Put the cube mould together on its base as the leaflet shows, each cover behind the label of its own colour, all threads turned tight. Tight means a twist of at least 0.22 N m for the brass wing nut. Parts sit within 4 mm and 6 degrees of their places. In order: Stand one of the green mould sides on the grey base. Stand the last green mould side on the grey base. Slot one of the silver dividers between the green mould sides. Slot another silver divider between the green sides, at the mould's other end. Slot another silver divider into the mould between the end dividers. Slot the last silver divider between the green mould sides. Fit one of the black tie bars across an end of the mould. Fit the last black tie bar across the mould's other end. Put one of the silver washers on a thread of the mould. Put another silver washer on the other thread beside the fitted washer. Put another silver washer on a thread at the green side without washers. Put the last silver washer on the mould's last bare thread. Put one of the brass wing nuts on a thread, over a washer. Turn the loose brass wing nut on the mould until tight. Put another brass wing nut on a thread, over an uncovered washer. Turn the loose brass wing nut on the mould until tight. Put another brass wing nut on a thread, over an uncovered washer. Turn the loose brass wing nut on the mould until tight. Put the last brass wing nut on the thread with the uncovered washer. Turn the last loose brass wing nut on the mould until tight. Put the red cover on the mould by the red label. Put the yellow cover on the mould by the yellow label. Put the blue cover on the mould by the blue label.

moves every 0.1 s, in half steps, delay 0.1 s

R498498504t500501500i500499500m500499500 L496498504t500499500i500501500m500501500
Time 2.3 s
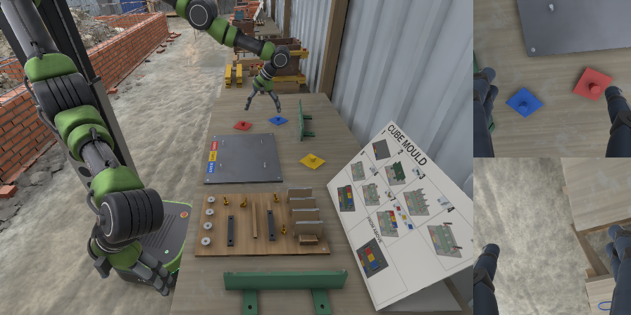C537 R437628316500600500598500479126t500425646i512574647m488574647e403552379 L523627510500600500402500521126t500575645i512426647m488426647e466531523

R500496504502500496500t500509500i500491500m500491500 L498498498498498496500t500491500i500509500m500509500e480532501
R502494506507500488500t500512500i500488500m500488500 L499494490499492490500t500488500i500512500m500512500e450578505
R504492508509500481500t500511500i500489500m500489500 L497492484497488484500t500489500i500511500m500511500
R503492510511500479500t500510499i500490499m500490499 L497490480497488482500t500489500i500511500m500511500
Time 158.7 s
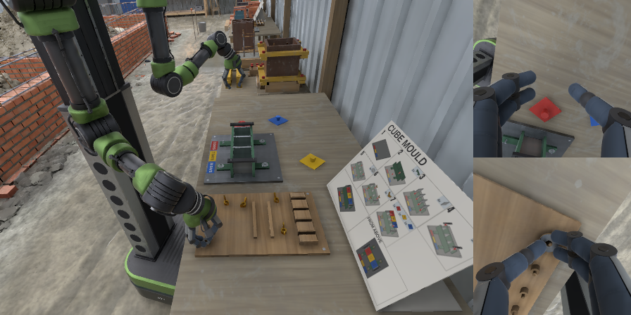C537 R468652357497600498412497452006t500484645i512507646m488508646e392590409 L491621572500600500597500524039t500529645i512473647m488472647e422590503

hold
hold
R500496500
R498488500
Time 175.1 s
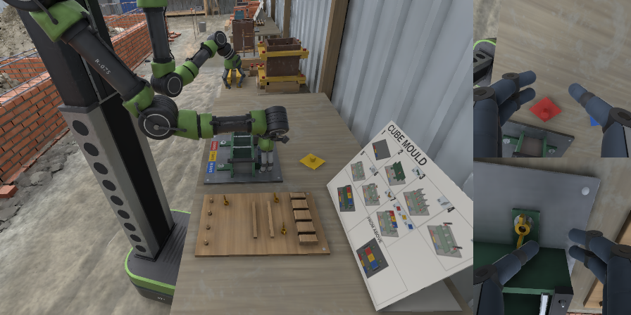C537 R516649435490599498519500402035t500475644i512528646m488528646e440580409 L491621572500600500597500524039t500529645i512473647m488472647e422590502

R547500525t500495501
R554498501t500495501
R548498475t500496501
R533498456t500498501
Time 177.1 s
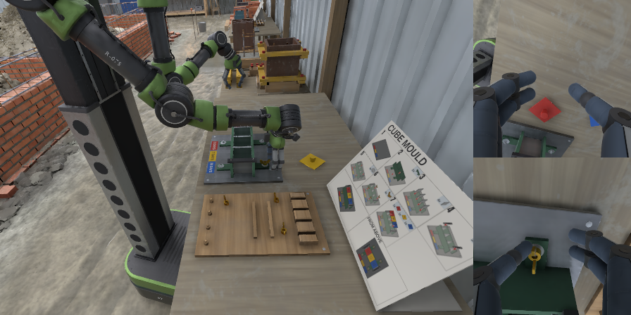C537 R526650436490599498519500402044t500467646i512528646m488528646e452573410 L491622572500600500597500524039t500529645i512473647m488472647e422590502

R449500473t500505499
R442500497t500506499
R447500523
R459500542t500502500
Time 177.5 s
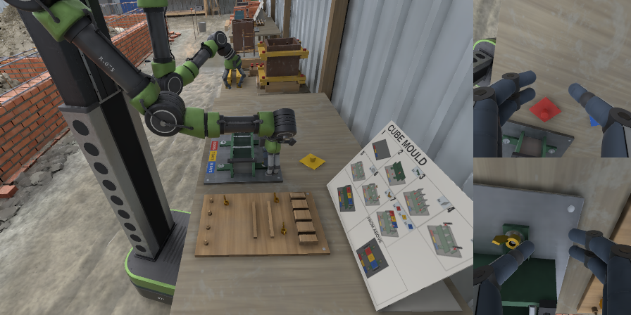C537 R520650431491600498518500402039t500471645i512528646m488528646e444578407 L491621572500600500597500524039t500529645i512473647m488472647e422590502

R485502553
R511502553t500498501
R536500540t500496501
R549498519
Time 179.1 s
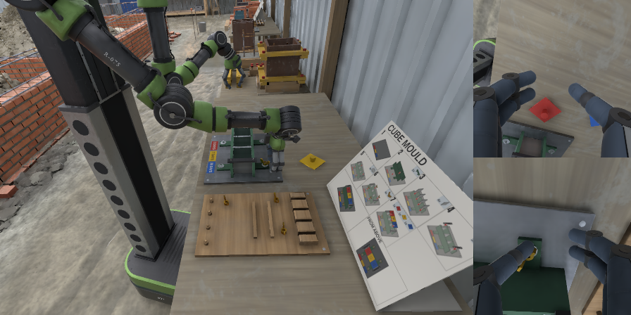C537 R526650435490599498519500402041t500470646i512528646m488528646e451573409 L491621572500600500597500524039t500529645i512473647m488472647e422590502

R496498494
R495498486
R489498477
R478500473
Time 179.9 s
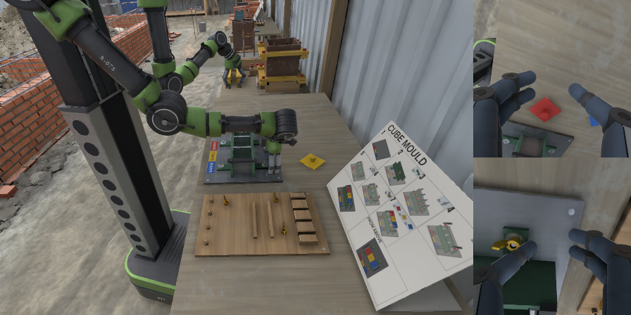C537 R520650431490600498519500402036t500475645i512528646m488528646e443579407 L491621572500600500597500524039t500529645i512473647m488472647e422590502

R471500542t500498501
R495500550t500497501
R515500547t500495501
R530500534t500494501
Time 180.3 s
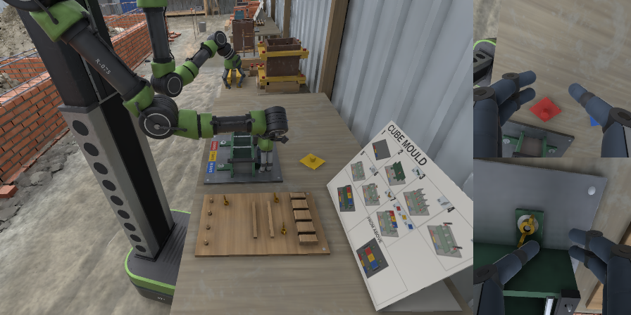C537 R516650438490599498519500402035t500475645i512528646m488528646e442579410 L491621572500600500597500524039t500529645i512473647m488472647e422590502

R537500518
R538498500t500495501
R535496488
R527496478
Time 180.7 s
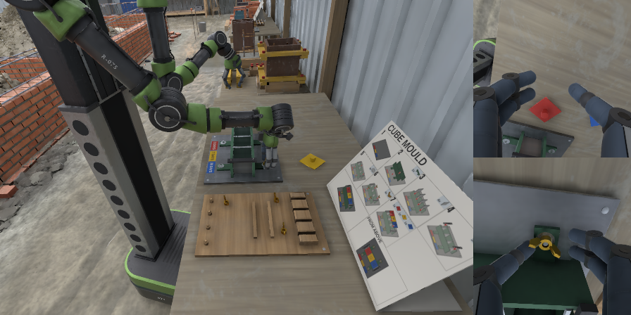C537 R522651441490599498519500402041t500470646i512528646m488528646e448576411 L491621572500600500597500524039t500529645i512473647m488472647e422590502

R520498473
R514498473t500503499
R510498475t500507499
R505498476t500510498
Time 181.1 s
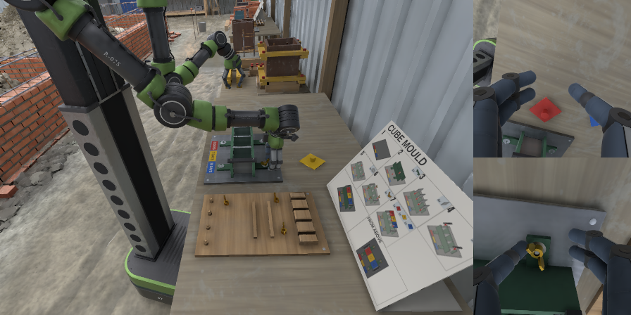C537 R525651438489599498520500402049t500461647i512528646m488528646e452573410 L491621572500600500597500524039t500529645i512473647m488472647e422590503

R503498478t500514498
Rt500517497
R501498482t500520497
R501498484t500522496
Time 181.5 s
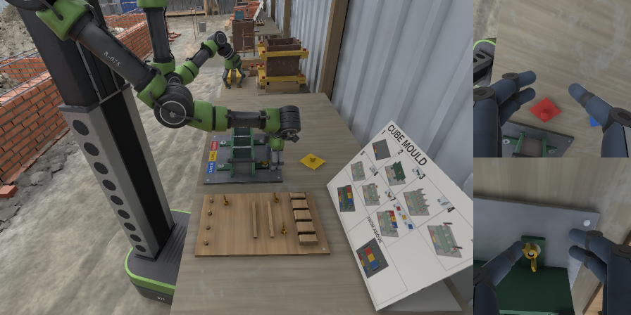C537 R525651436490599498520500402052t500459646i512528646m488528646e452573410 L491622572500600499597500524039t500529645i512473647m488472647e422590502

Rt500524496
Rt500526495
Rt500528494
Rt500530494
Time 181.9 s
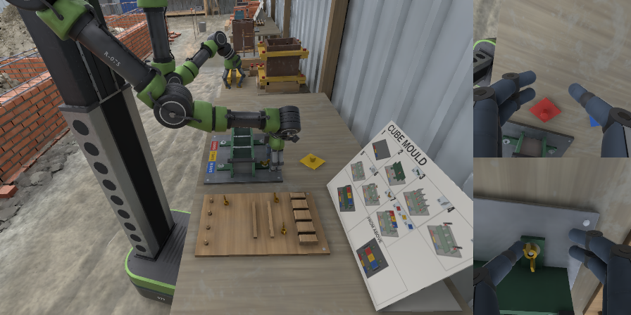C537 R525651436490599498519500402050t500460646i512528646m488528646e451573410 L491622572500600499597500524039t500529645i512473647m488472647e422590502

Rt500529493
Rt500528493
Rt500528492
R501498488t500508498i500496500m500495500
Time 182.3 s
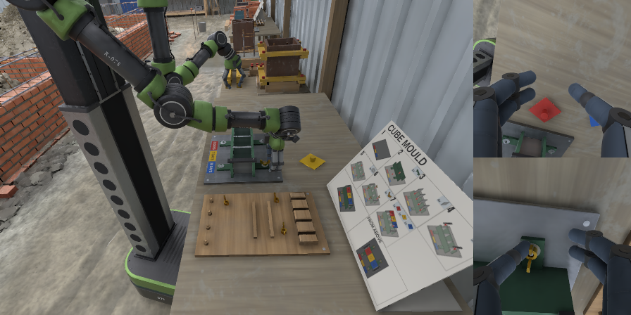C537 R526651436490599498519500402043t500467646i512528646m488528646e451573410 L491622572500600499597500524039t500529645i512473647m488472647e422590502

R500498496t500502499
R500494504t500501499i500496500
R495490512t500501499i500496500m500496500
R493482516i500501500m500500501
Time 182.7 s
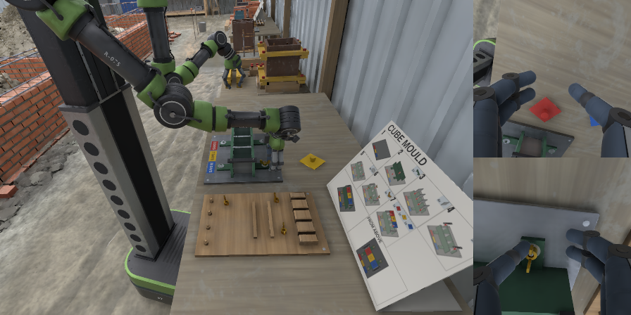C537 R526650437490599498519500402041t500466646i512524646m488523646e451573410 L491621571500600500597500524039t500529645i512473647m488472647e422590502

R489474515t500508498i500496499m500495499
R489468509t500520495i500487496m500487496
R492466498t500530489i500478492m500478491
R497472482500498500500t500501502i500500502m500502501
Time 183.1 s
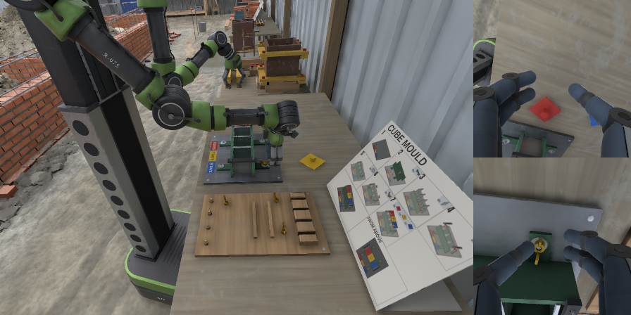C537 R525646439490599498519500402021t500478643i512517644m488515645e449575411 L491621572500600500597500524039t500529645i512473647m488472647e422590502

R496482458498496498500t500494504i500506503m500507503
R496494428496494496500t500489507i500512505m500513505
R494502397494490494500t500497502
R495504374492488494500
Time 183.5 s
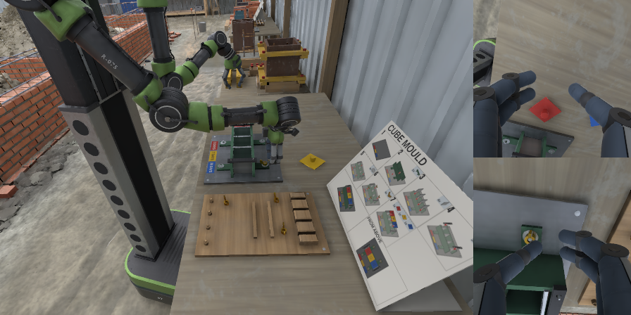C537 R525643431492600496521498402023t500478645i512518646m488518646e447576407 L491621572500600500597500524039t500529645i512473647m488472647e422590502

R494504361490486493500
R494506357490486491500
R494506357490486491500
R494506357490486491500
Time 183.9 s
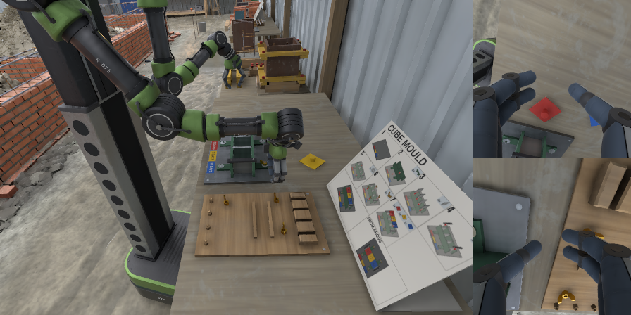C537 R524644409496600491528493404024t500479645i512520647m488520646e445577401 L491621572500600500597500524039t500529645i512473647m488472647e422590502

R494504357490486491500
R494504357490486491500
R494504357492486492500
R494506367492488492500
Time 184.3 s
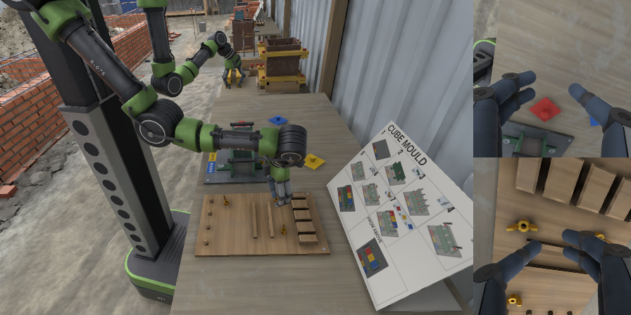C537 R524646380504599486537485408024t500479645i512520647m488520646e445576391 L491621572500600500597500524039t500529645i512473647m488472647e422590502

R495504387492490492500
R495502420494492494500
R496500458
R497500486
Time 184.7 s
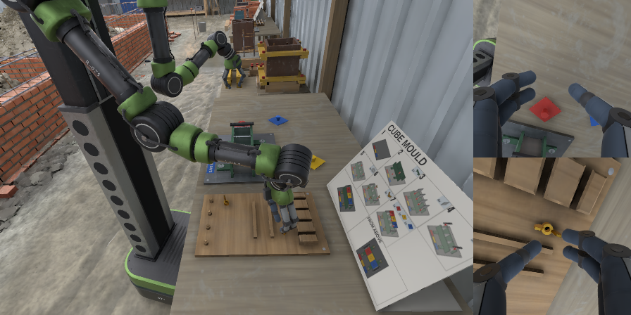C537 R524647361509598483542481411024t500479645i512520647m488520646e446575385 L491621571500600500597500524039t500529645i512473647m488472647e422590502

hold
hold
hold
hold
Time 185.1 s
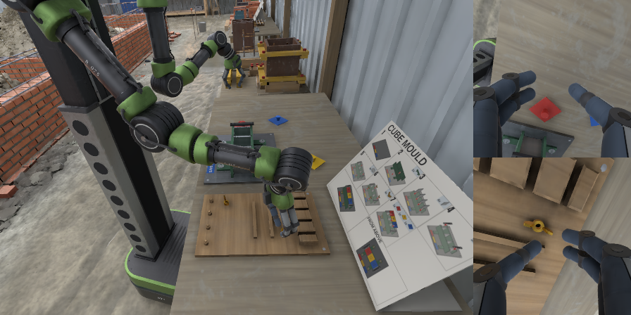C537 R524647360509598483542481411024t500479645i512520647m488520646e446575385 L491621572500600500597500524039t500529645i512473647m488472647e422590502

R498498500
hold
R498496502
hold
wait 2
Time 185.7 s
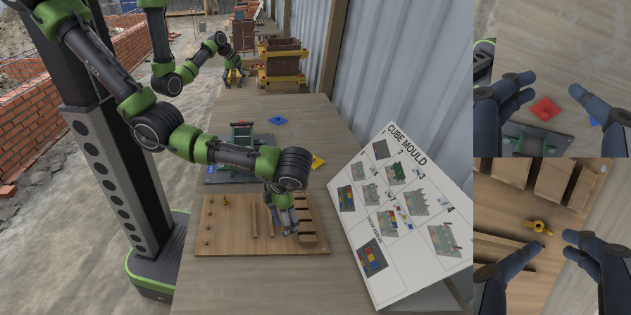C537 R524646361509598483542480411024t500479645i512520647m488520646e446575385 L491621572500600500597500524039t500529645i512473647m488472647e422590502

R498516500t500503500i500497500m500497500
R498534502t500505500i500495500m500495500
R498540502i500495500
R500532502t500505500i500495500m500495500
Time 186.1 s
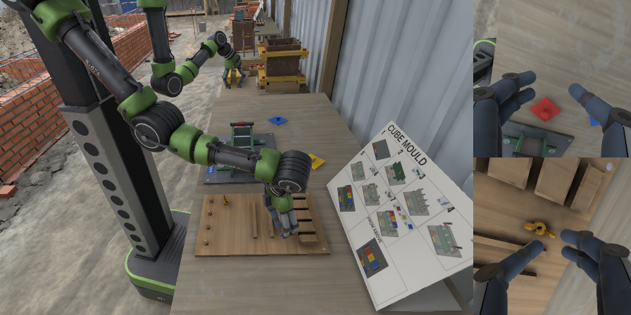C537 R524651361509598483542481411017t500482645i512517647m488517647e447574385 L491621572500600500597500524039t500529645i512473647m488472647e422590502

R500518500t500505500i500495500m500495500
Rt500505500i500495500m500495500
Rt500505500i500495500m500495500
Rt500505500i500495500m500495500
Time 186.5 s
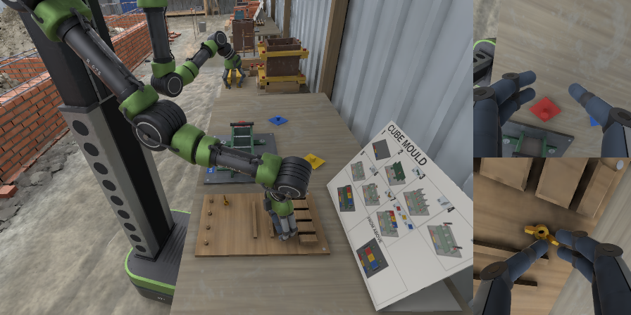C537 R524653361509598483542480411006t500488645i512512647m488511647e448573384 L491621572500600500597500524039t500529645i512473647m488472647e422590502

Rt500505500i500494500m500495500
Rt500505500i500494500m500495500
Rt500502499i500498499m500498499
Rt500506497i500495497m500496498
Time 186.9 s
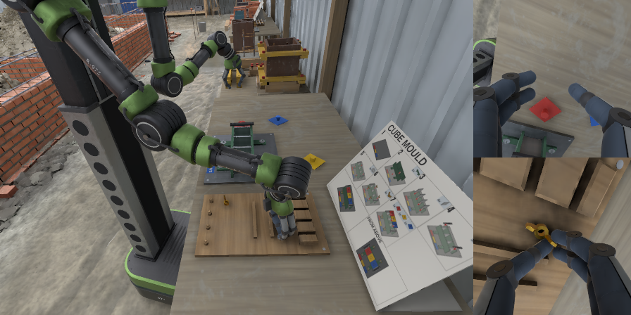C537 R524653361509598483542480411000t500492646i512507647m488506647e448573384 L491621572500600500597500524039t500529645i512473647m488472647e422590502

Rt500510494i500491495m500493496
R498496500t500511494i500490495m500492496
R498488500t500510495
R498476500t500508496m500495498
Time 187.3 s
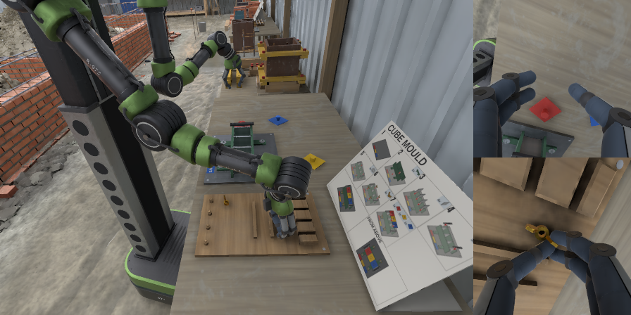C537 R524653361509598483542480411000t500495643i512507646m488503644e448574384 L491621572500600500597500524039t500529645i512473647m488472647e422590502

R498456500
R498442500
R498452500
R498474500
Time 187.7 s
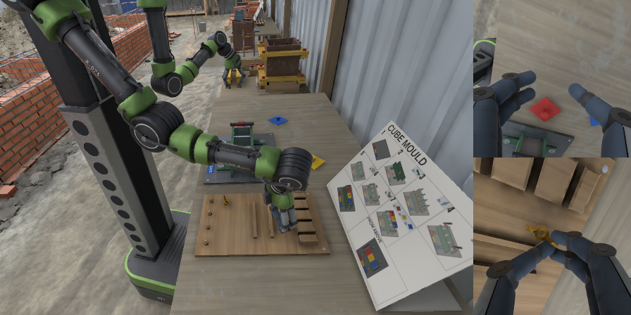C537 R524646361510598483542480411000t500495643i512507646m488503644e446575385 L491621572500600500597500524039t500529645i512473647m488472647e422590502

hold
R498498500
hold
R494496506
R478490529500504498500
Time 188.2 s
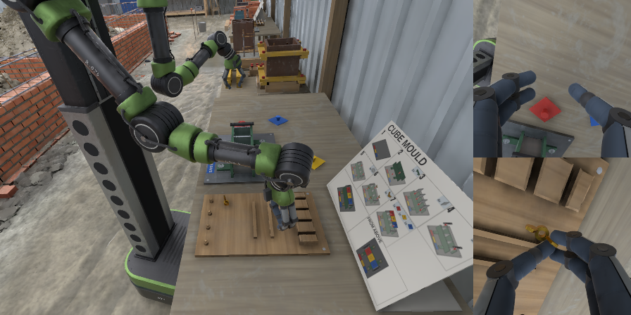C537 R524644361509598483542480411000t500495643i512507646m488503644e446575385 L491621572500600500597500524039t500529645i512473647m488472647e422590502

R460482560500508494500
R441474589500512494500
R430468606500514494500
R423466616502516494500
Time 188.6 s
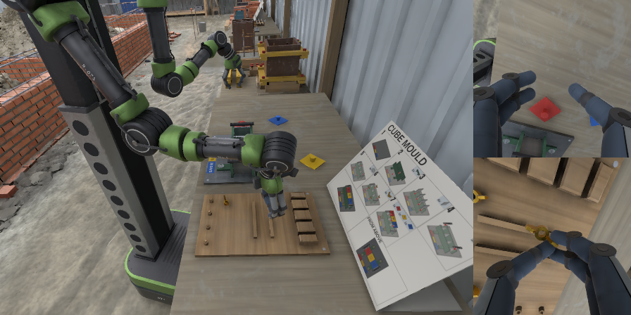C537 R517641372511598482537479409000t500495643i512507646m488503644e437581390 L491621572500600500597500524039t500529645i512473647m488472647e422590502

R423466618504516496500
R423466616506516500500
R425466614506514502500
R425468616506514502500
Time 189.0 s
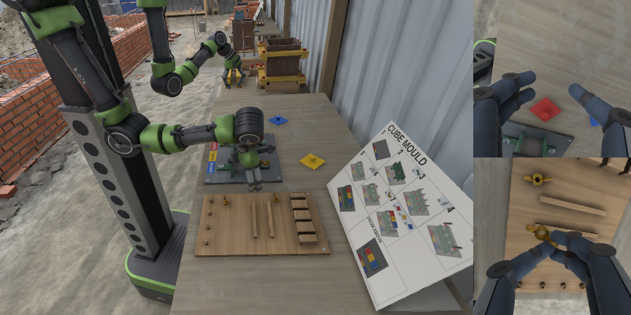C537 R503634393511598483527480406000t500495643i512507646m488502644e419588399 L491621572500600500597500524039t500529645i512473647m488472647e422590502

R423470616504516500500
R421476618504516498500
R421482618504516498500
R423494616504516498500t500508497i500490495
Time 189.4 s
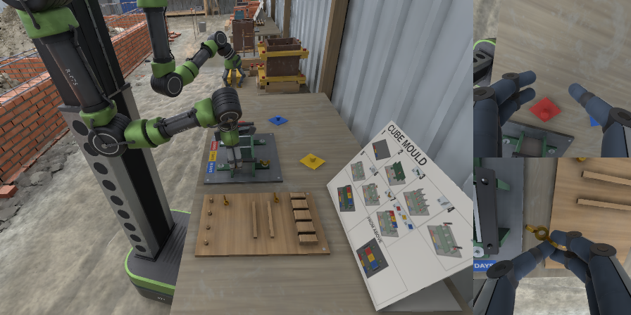C537 R489630414510598484518482403000t500495643i512507646m488502644e405590403 L491621572500600500597500524039t500529645i512473647m488472647e422590502

R425506612504514496500
R434522596502512496500
R445538581502510498500
R460554560502508498500
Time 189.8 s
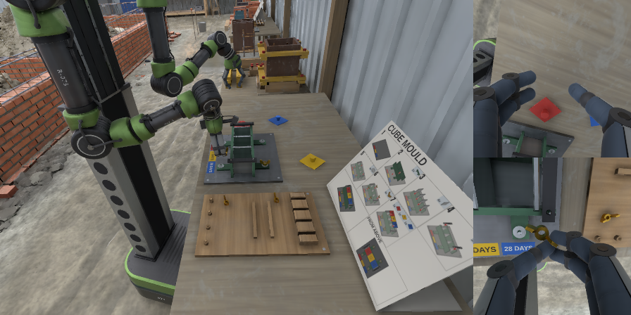C537 R477631433510598484509483402000t500495644i512506646m488502644e392590402 L491621572500600500597500524039t500529645i512473647m488472647e422590503

R471566544502506498500
R480572527502504498500
R487570515
R494550506
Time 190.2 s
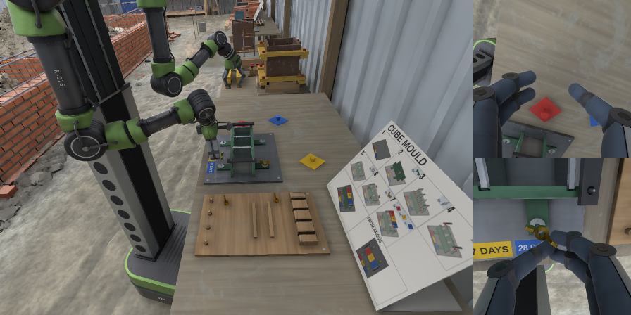C537 R472644441511598484506483402000t500495644i512506646m488502644e387589399 L491621572500600500597500524039t500529645i512473647m488472647e422590503

hold
hold
hold
hold
R498502500502500502500
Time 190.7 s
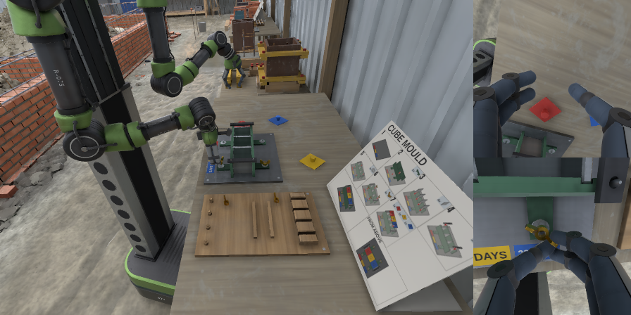C537 R472648441511598485506484401000t500495644i512506646m488502644e387589399 L491621572500600500597500524039t500529645i512473647m488472647e422590503

R500504500504500504500
R500506500
R500506498
R498508500
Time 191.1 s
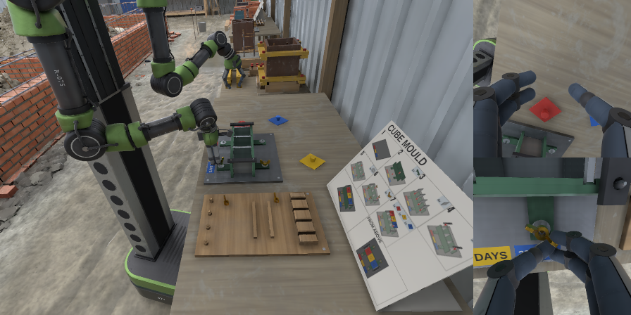C537 R472649441509599486506486401000t500495644i512506646m488502644e388590399 L491621572500600500597500524039t500529645i512473647m488472647e422590503

R498508500
hold
hold
hold
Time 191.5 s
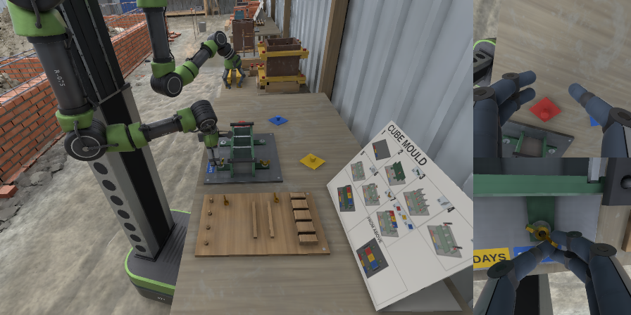C537 R472650441509599486506486401000t500495644i512507646m488503644e388590399 L491621572500600500597500524039t500529645i512473647m488472647e422590503

R496498500502504498500t500506498i500492497m500496499
R494498500504510498500t500502499i500497499m500499499
R492498500508518498500t500499500i500501500m500501500
R490498497512524497500t500498500i500502500m500502500
R490498497514528495500t500497500i500503500m500503500
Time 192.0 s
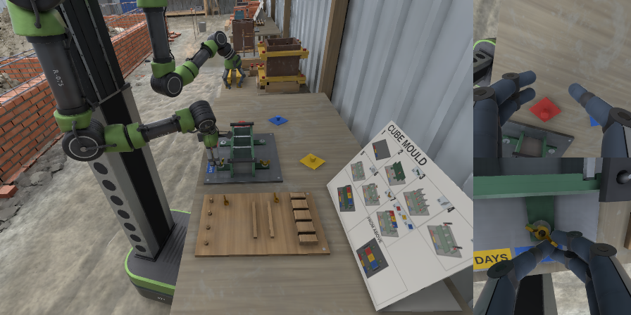C537 R471650442509599489499489401000t500494644i512508646m488504645e385589399 L491621572500600500597500524039t500529645i512473647m488472647e422590503

R494496496514530495500t500496500i500504500m500505500
R496496496514528497500t500487500i500513499m500514501
R502498496512522497500t500481501i500522499m500521502
R506500502t500483501i500517500
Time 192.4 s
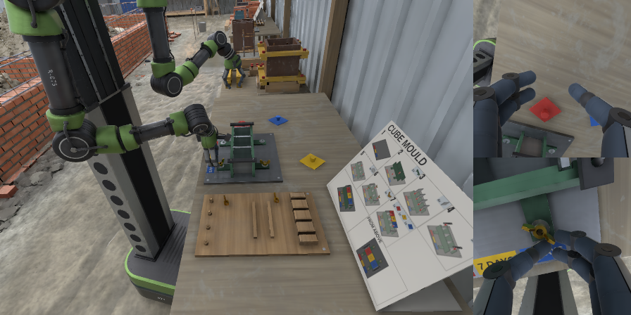C537 R471649441510599495483497402005t500489644i512513646m488509645e381589397 L491621572500600500597500524039t500529645i512473647m488472647e422590503

R514500507502506498500i500509501m500512501
R524500505t500495500m500506500
R532500500
R537500484
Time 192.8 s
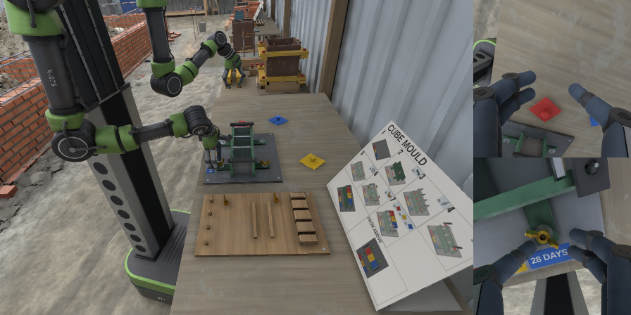C537 R474649442510599497477500403039t500472645i512528647m488527647e383589398 L491621572500600500597500524039t500529645i512473647m488472647e422590503

R536498468
R519498451
R497498446
R471500454
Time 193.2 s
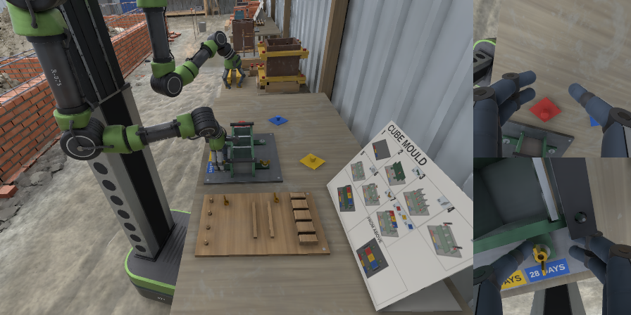C537 R479649436510599498477500403042t500469646i512528647m488528646e385589401 L491621572500600500597500524039t500529645i512473647m488472647e422590503

R452500469
R442502493t500503500
R445500517t500504500
R460500540
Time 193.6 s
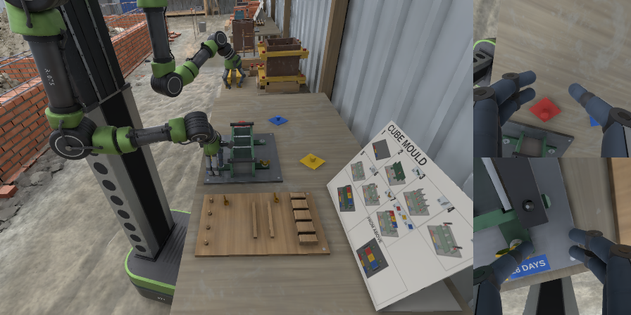C537 R472649432511599497477500403040t500471646i512528647m488528646e377588399 L491621572500600500597500524039t500529645i512473647m488472647e422590503

R481502553
R509500555
R533500544t500498500
R549500521t500497500
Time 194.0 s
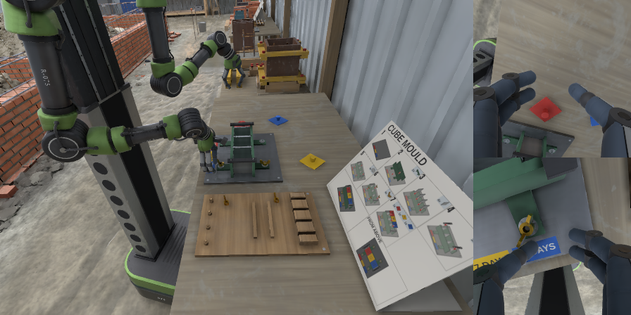C537 R469650439511599497477500403036t500475645i512528647m488528646e377588397 L491621571500600500597500524039t500529645i512473647m488472647e422590503

R554500497t500496500
R546500473t500495501
R531498454
R503500446
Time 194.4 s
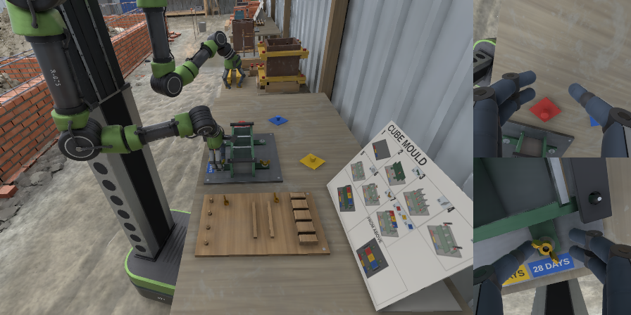C537 R477650441510599497477500403040t500471645i512528647m488528646e385589400 L491621572500600500597500524039t500529645i512473647m488472647e422590503

R479500449
R456500463t500502499
R445500483t500504499
R445500511t500505499
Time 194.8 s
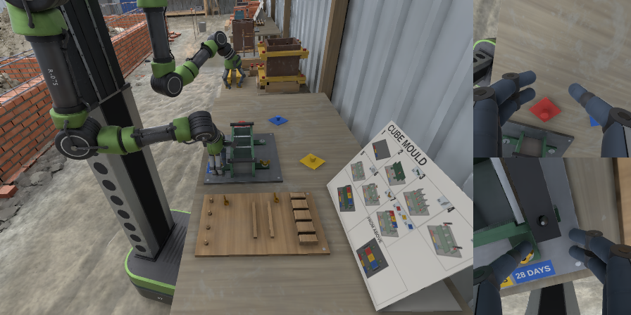C537 R475650432511599498477500403044t500467646i512528647m488528646e379588400 L491621572500600500597500524039t500529645i512473647m488472647e422590503

R452500533t500505499
R473502551
R499502556
R525500548
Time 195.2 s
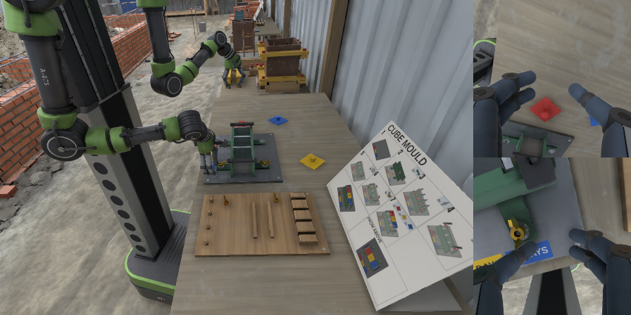C537 R468650437511599497477500403037t500474645i512528647m488528646e377588397 L491621571500600500597500524039t500529645i512473647m488472647e422590503

R544500531t500497501
R554498505
R551500481t500496501
R535498458
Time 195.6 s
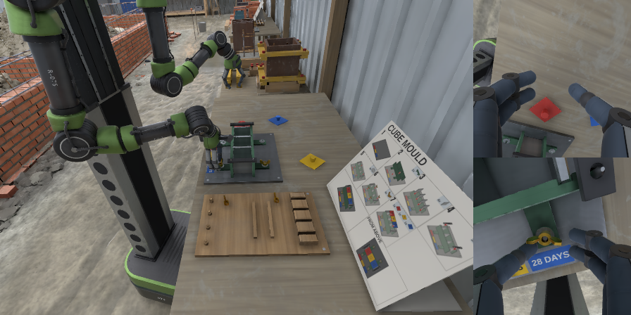C537 R476650442510599497477500403038t500472645i512528647m488528646e385589399 L491621572500600500597500524039t500529645i512473647m488472647e422590503

R513500447t500498500
R487500447
R465500456
R449500477t500503500
